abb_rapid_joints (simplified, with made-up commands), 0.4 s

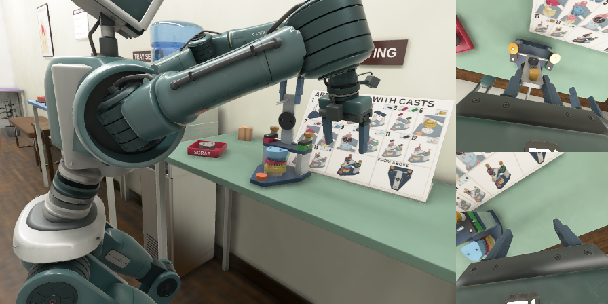R joints 123 43 -115 93 -77 72 -143, 548 -224 156, 31 6 -95, 16 -99 -1, 84. L joints 119 -2 -103 45 -59 101 -109, 534 -4 241, -1 0 -100, 41 -91 0, 40. Torso joints 302. Base. Camera -4 -703 313, 41 87 -28, 91 -42 4
T_ROB_R: MoveAbsJ [122.8,43.5,-115.4,92.9,-77.3,72.4,-143.5], v10, fine, tool0;
T_ROB_R: g_MoveTo 84.0;
T_ROB_L: MoveAbsJ [118.9,-2.1,-102.9,45.2,-59.5,101.1,-108.6], v10, fine, tool0;
T_ROB_L: g_MoveTo 40.3;
Set_torso [301.6];
Set_base [0.0,0.0,0.0];

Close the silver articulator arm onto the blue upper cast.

T_ROB_R: MoveAbsJ [122.8,43.5,-115.4,93.0,-77.4,72.3,-143.4], v10, fine, tool0;
T_ROB_L: MoveAbsJ [120.8,1.8,-101.4,61.9,-57.7,96.2,-97.0], v200, fine, tool0;
T_ROB_L: g_MoveTo 38.7;
Set_torso [302.5];
Set_base [-0.3,0.1,0.0];
